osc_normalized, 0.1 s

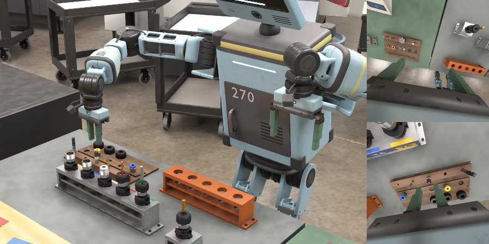R 419 -463 134, -1 0 -100, 0 -100 0, 30. L 457 357 402, -1 -1 -100, 0 -100 1, 110. Base. Camera 1644 998 1021, -70 -59 -40, -65 76 0

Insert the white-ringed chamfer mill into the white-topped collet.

[-0.001, -0.004, -0.003, 0.000, 0.000, 0.000, 0.46, 0.000, 0.000, 0.000, 0.000, 0.000, 0.000, -1.00, 0.000, 0.000, 0.000]
